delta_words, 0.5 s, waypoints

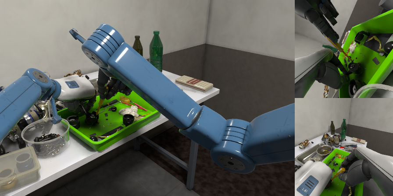R -144 345 733, -40 88 26, 60 4 80, 0, tips 21 52 176, 33 80 178, 8 65 173, -14 61 80, -31 59 72. L -248 443 798, -10 83 54, -78 27 -57, 0, tips 23 -51 176, 23 -77 177, 9 -64 89, -15 -61 80, -31 -59 72. Camera 492, 0 44 90, 100 0 0

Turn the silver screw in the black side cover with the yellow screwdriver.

R left 2 down 6 away 2t505521493i496480492m500499499r499500500l501500500 L left 1 down 1 tipaway 0t506473490i504522491m500500500r500499500l501500501
